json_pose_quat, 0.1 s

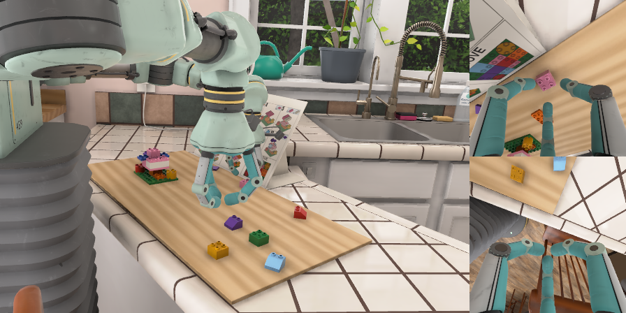R 452 -270 193, 0 0 -100, 30 -96 0, 12, tips 0 -14 133, 12 7 133, -12 7 133. L 629 258 63, -1 0 -100, 39 -92 0, 47, tips 0 31 146, 27 -16 147, -27 -16 146. Base. Camera 345 -838 442, 21 94 -28, 98 -20 5
{"right": {"position": [0.452, -0.270, 0.193], "rotation": [0.001, 0.989, 0.150, 0.001], "gripper": 0.012, "thumb": [0.000, -0.014, 0.133], "index": [0.012, 0.007, 0.133], "middle": [-0.012, 0.007, 0.133]}, "left": {"position": [0.629, 0.258, 0.063], "rotation": [0.001, 0.980, 0.201, -0.005], "gripper": 0.047, "thumb": [0.000, 0.031, 0.146], "index": [0.027, -0.016, 0.147], "middle": [-0.027, -0.016, 0.146]}, "base": [0.000, 0.000, 0.000]}

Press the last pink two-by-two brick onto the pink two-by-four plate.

{"right": {"position": [0.451, -0.270, 0.194], "thumb": [0.000, -0.014, 0.132]}, "left": {"position": [0.632, 0.257, 0.059], "rotation": [0.001, 0.980, 0.201, -0.001], "index": [0.027, -0.016, 0.146], "middle": [-0.028, -0.016, 0.146]}}
